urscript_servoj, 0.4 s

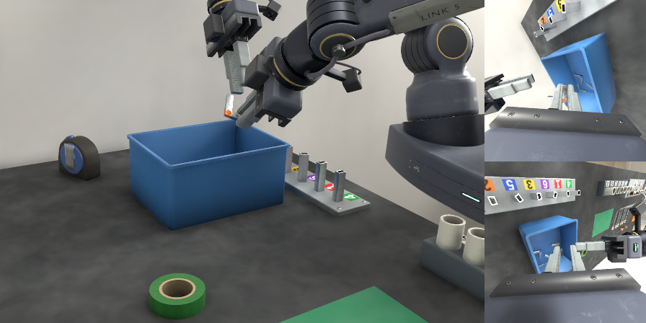R joints 11 31 15 86 12 60 -13, 528 -126 1026, 7 62 -78, -15 78 61, 19. L joints 6 46 32 88 -3 34 -3, 554 -46 994, 18 -70 -69, 36 70 -61, 9. Torso joints 507. Camera 884 676 1222, -39 -85 -35, -92 40 4
servoj([0.1984, 0.5364, 0.2585, 1.4984, 0.2158, 1.0490, -0.2251]) # right
rq_move(210) # right
servoj([0.1118, 0.7986, 0.5647, 1.5339, -0.0454, 0.5863, -0.0607]) # left
rq_move(234) # left
set_torso([0.507])

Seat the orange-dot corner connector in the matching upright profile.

servoj([0.2266, 0.6109, 0.3165, 1.4534, 0.3044, 1.0259, -0.2899]) # right
servoj([0.2427, 0.8776, 0.7891, 1.5315, -0.3608, 0.6164, -0.7182]) # left
rq_move(255) # left
